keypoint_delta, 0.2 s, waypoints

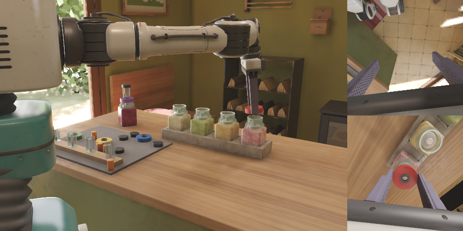R 266 278 1100, 12 99 -1, 8 0 100, 57. L -668 150 840, 0 100 0, -94 0 -34, 128. Base. Camera 439, 0 27 96, 100 0 0

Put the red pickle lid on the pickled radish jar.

R492515500512498505511498493 L500500500 B500500500
